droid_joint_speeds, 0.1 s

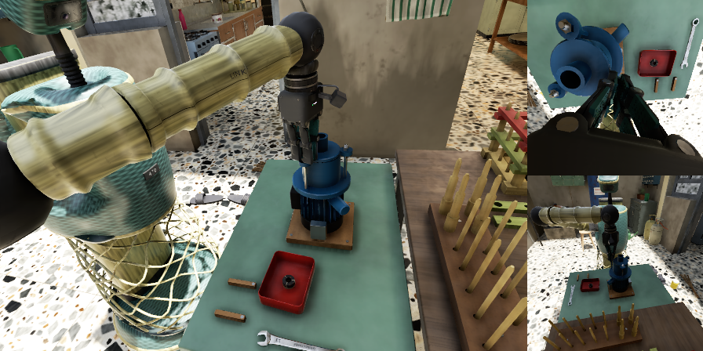R joints 114 26 86 98 -68 -94 -96, 695 26 265, -1 0 -100, -22 -98 0, 6. Torso joints 449. Camera 891 -493 597, -42 71 -57, 89 43 -13

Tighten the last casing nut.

[0.15, -0.03, -0.21, -0.01, 0.11, 0.11, 1.85, 1.00, 0.005]
